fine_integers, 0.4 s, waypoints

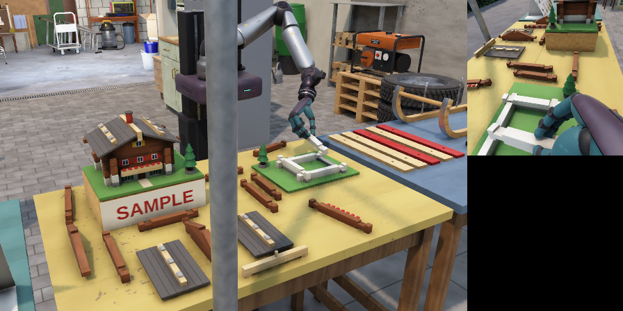R 432 179 113, 62 6 -78, -7 -99 -12, 9, tips 15 32 124, 23 54 124, 7 59 125, -10 43 56, -22 41 50. Base. Camera 1541 -727 616, -81 44 -38, 48 88 0
43184,17870,11342,-28737,1568,-10011,929,1473,3196,12417,2323,5396,12448,666,5853,12507,-1024,4295,5561,-2207,4145,5041,0,0,0

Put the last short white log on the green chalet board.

47705,21756,7352,-28398,-558,-9806,59,1452,5346,11633,2217,4912,12255,565,4499,11815,-1065,4255,5587,-2173,4144,5052,-4,-1,0
